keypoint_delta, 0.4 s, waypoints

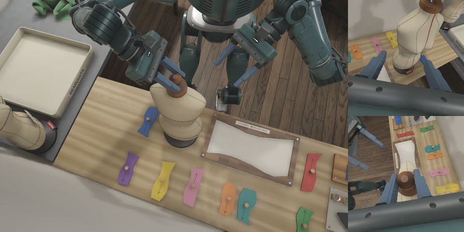R -23 503 277, 67 71 -23, -31 -1 -95, 30. L 117 570 337, -66 59 -47, -58 0 82, 76. Base. Camera 940, -6 94 34, 100 6 0

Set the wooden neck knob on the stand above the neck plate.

R500500500507500519494499481 L500500500 B500500500
